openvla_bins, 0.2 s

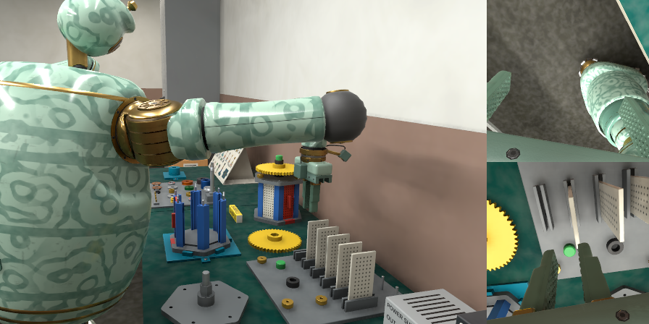R 173 113 1000, -2 98 20, 36 19 -91, 22. L -516 -103 1284, -2 98 20, 83 13 -54, 110. Base. Camera 487, 1 -98 -20

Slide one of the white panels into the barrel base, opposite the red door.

138 134 125 128 138 129 51 128 128 128 128 128 128 255 128 128 128
